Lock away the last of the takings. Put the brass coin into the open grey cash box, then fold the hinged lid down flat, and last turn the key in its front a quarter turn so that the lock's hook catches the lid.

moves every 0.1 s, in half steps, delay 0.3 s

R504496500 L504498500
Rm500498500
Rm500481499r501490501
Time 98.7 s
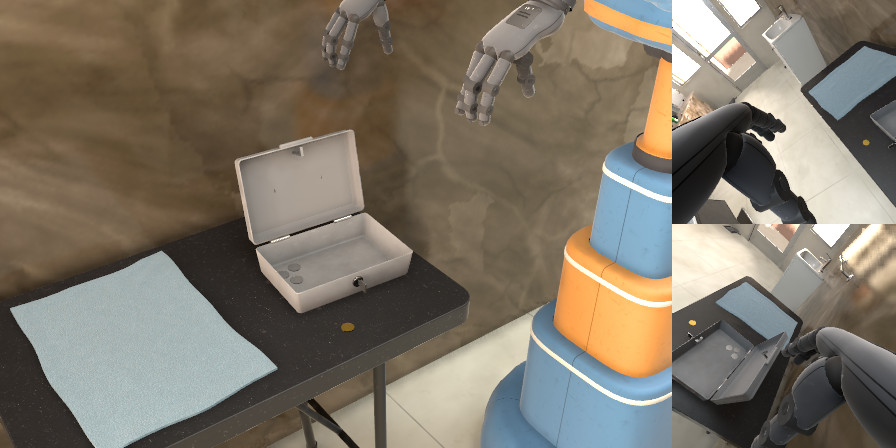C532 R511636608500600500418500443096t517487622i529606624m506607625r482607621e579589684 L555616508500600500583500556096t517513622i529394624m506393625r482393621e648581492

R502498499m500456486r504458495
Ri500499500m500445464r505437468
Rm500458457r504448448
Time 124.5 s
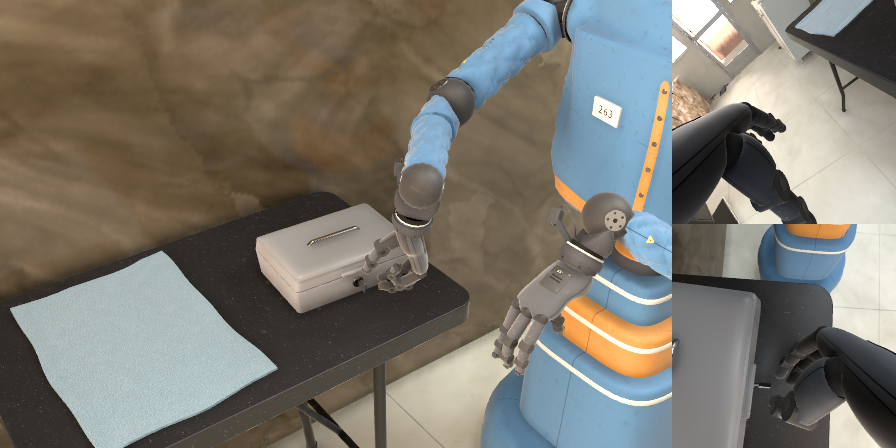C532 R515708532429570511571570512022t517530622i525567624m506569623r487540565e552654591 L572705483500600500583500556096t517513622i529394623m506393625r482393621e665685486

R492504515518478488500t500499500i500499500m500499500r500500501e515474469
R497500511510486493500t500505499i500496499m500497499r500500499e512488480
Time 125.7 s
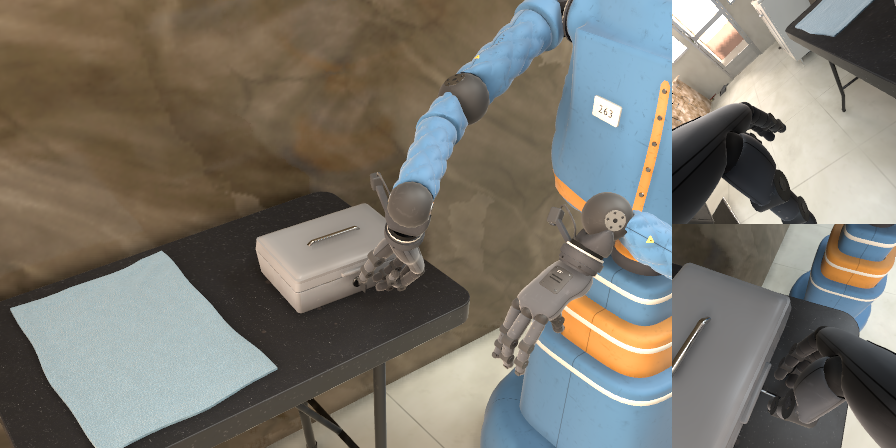C532 R513714536438578509572553545022t516527624i525566625m506566625r487540567e557648583 L572705483500600500583500556096t517513622i529394623m506393625r482393621e665685486

hold
Rt500504500i500496500m500497500
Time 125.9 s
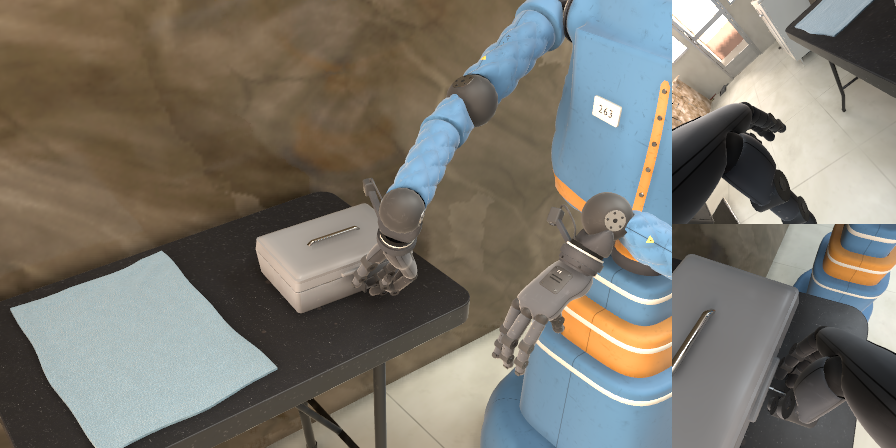C532 R511716536438578510572553544022t516527624i525566625m506566625r487540567e561647579 L572705483500600500583500556096t517513622i529394623m506393625r482393621e665685486

Rt500507500i499494500m500495500
Ri499494500m500495500
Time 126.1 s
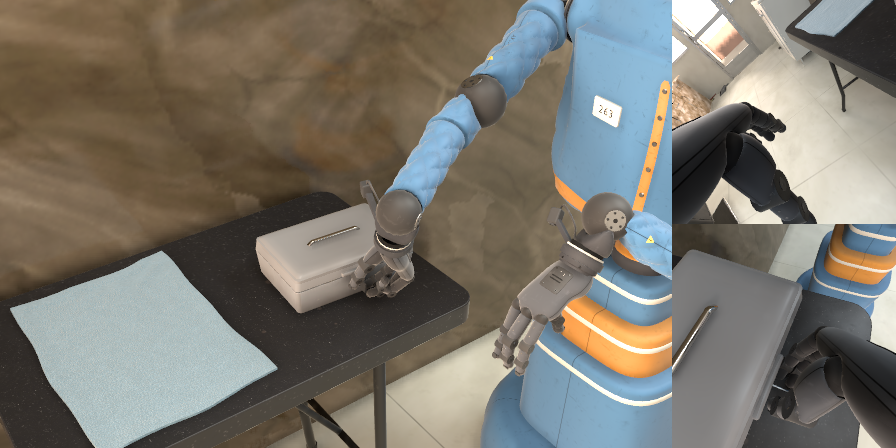C532 R510718536438578510572553544022t516527624i525566625m506566625r487540567e563647577 L572705483500600500583500556096t517513622i529394623m506393625r482393621e665685486

Rt500506500i499494500m500495500
Rt500506500i499493500m500495500
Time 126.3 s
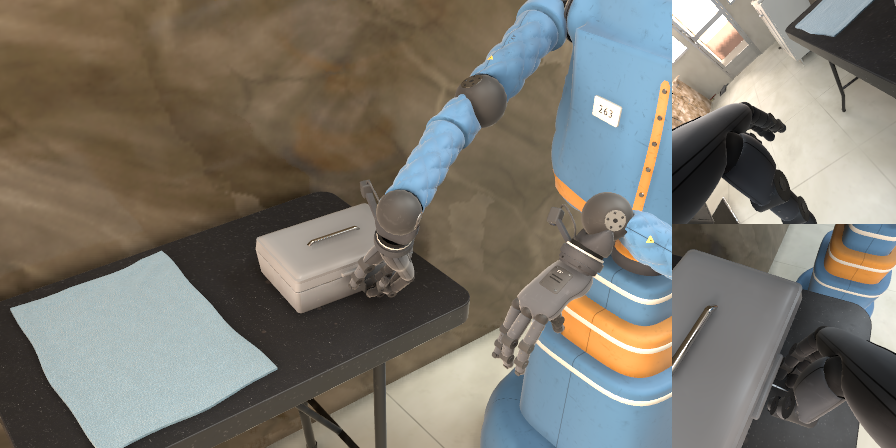C532 R510717536438577510572553544022t516527624i525566625m506566625r487540567e563647577 L572705483500600500583500556096t517513622i529394623m506393625r482393621e665685486

Rt500506500i499493500m500500499
Rt500506499i499494499m500501499
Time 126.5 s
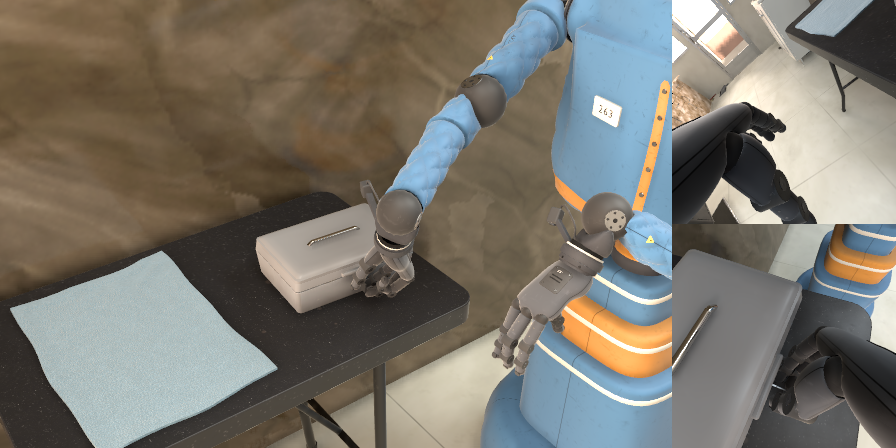C532 R510717536437577510572553545013t517532624i525562625m506563625r487540567e563647577 L572705483500600500583500556096t517513622i529394623m506393625r482393621e665685486

Rt501508497i500494498m500494498r500500499
Rt503523490i499487494m500487495r500500497
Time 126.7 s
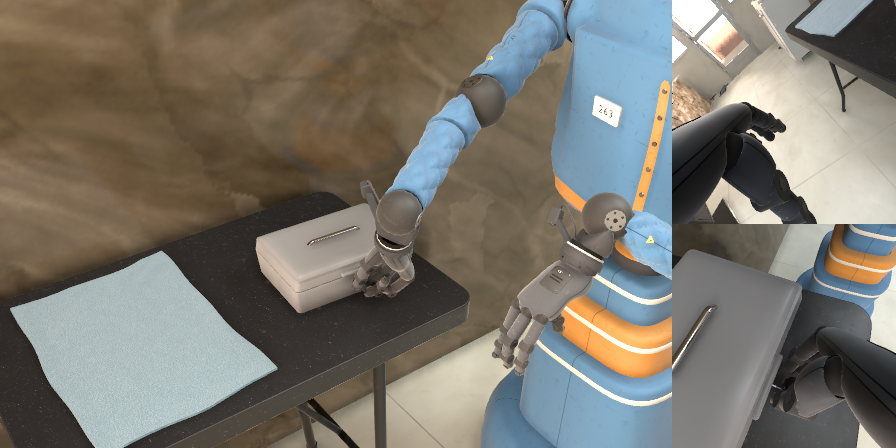C532 R510718536438577510572553545008t517535624i524558625m506561625r487540567e563647577 L572705483500600500583500556096t517513622i529394623m506393625r482393621e665685486

Rt506535481i498480490m500481491
R506496506498502501500t506536479i498478489m500483491r500500497
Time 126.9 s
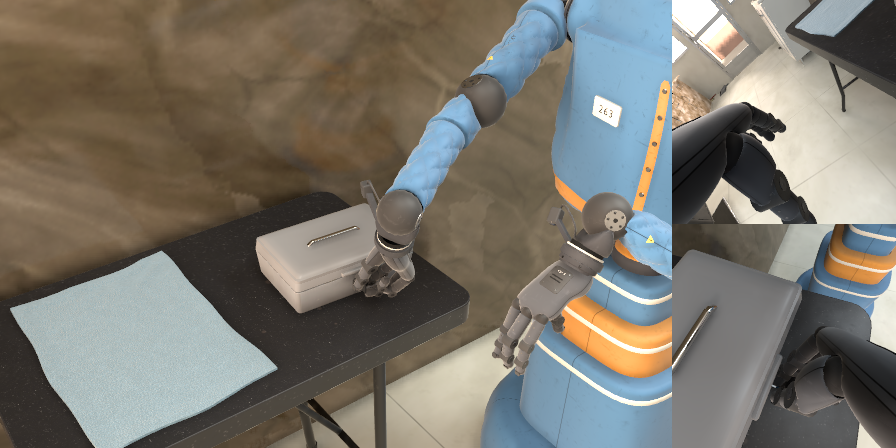C532 R510717536438578510572553545004t516537624i524556626m506561624r487540567e563647577 L572705483500600500583500556096t517513622i529394623m506393625r482393621e665685486

R507496505496508509500i498478489r500500497
R507496505492514518500r500500497e459516542
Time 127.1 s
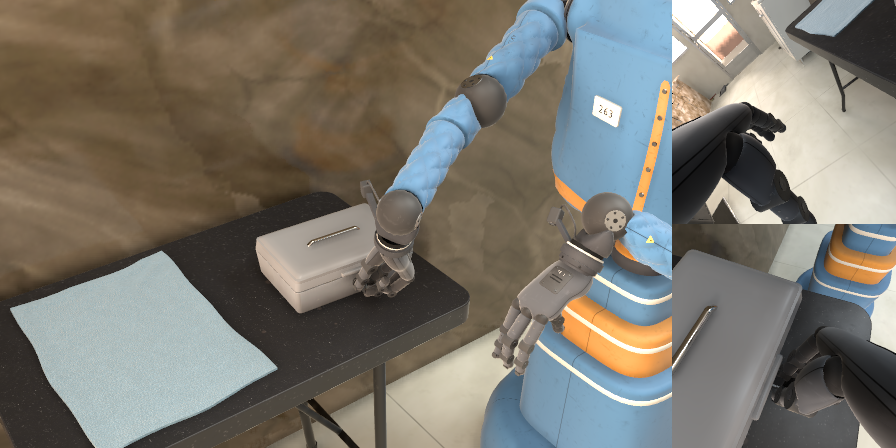C532 R510718536438578510572553544000t516540623i524555625m506557624r487540566e563647577 L572705483500600500583500556096t517513622i529394623m506393625r482393621e665685486

R507498505489518522500r500500497
R506500503488520524500i498477488r500500497
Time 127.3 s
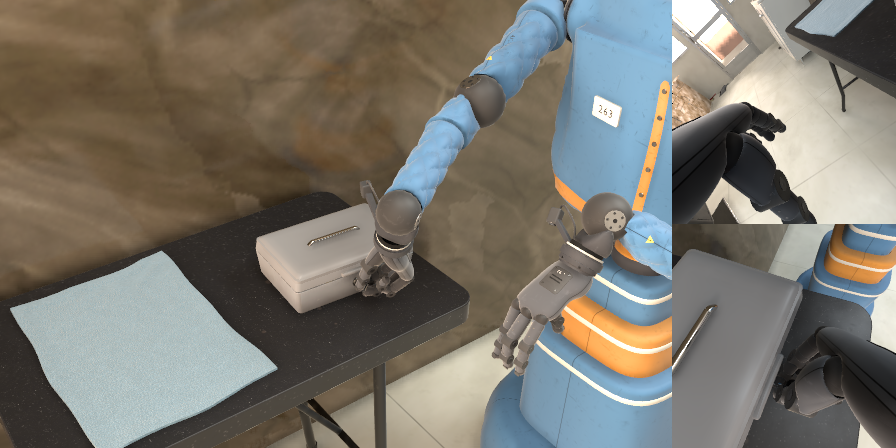C532 R510718536437577510573553544000t516542622i524554625m506555623r487540564e562647578 L572705483500600500583500556096t517513622i529394623m506393625r482393621e665685486

R506500503486522525500
R506500503485524526500t507533481m500484491r500501497
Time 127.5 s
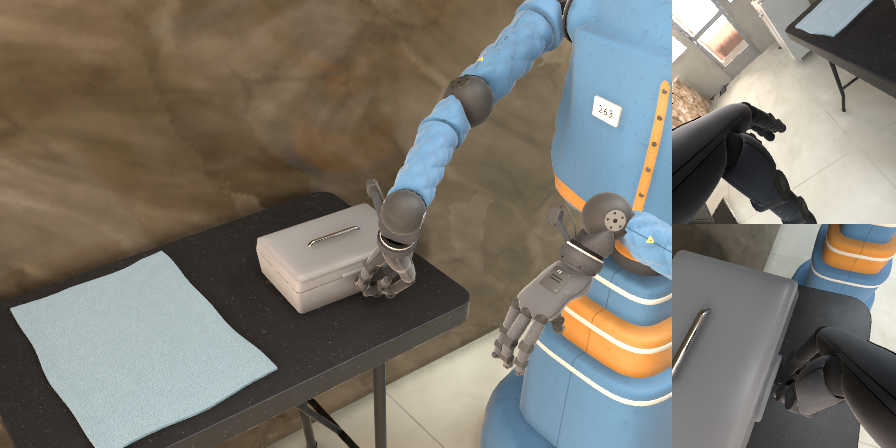C532 R510718536433573511571559538000t516543622i524554625m506556623r487540562e557649583 L572705483500600500583500556096t517513622i529394623m506393625r482393621e665685486

R505502502485524526500
R505502502485524526500
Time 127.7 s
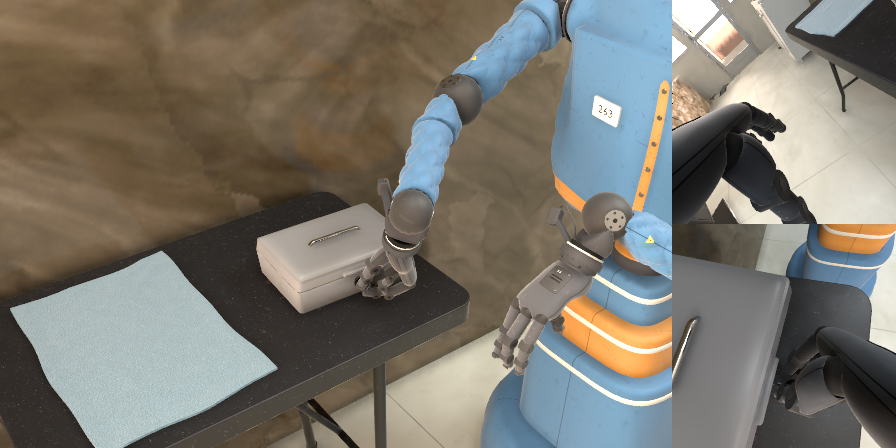C532 R510718536429569512569565533000t516543622i524554625m506556623r487540561e554651587 L572705483500600500583500556096t517513622i529394623m506393625r482393621e665685486

R504502500482522526500m500483491r500501499
R504502500481522524500
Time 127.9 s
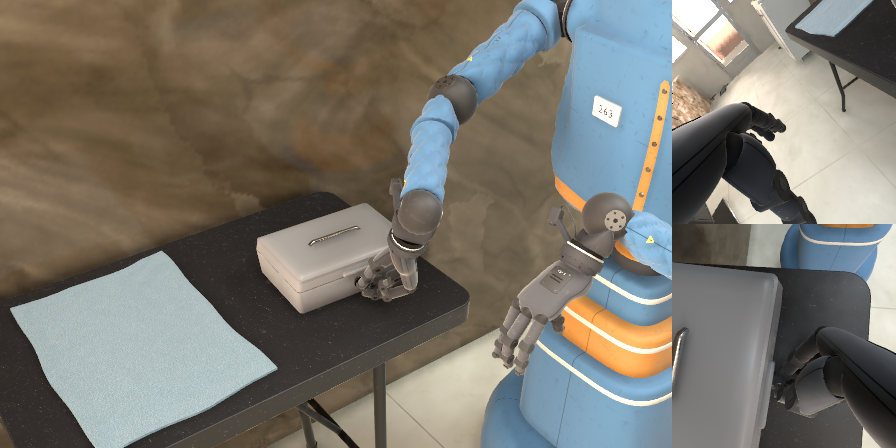C532 R511718536422561516563575520000t515543622i524554625m506556623r487540559e552652590 L572705483500600500583500556096t517513622i529394623m506393625r482393621e665685486

R504502500480522522500
R503502501480522522500
